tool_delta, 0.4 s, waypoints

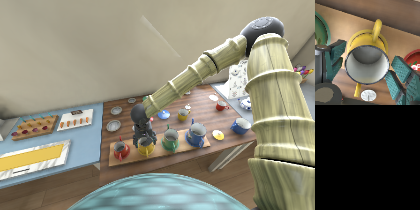R -67 605 317, 1 100 0, -98 1 -19, 84. Base. Camera 1489, 0 71 70, 100 0 0

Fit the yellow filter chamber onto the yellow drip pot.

R500501484500500500500 B500500500
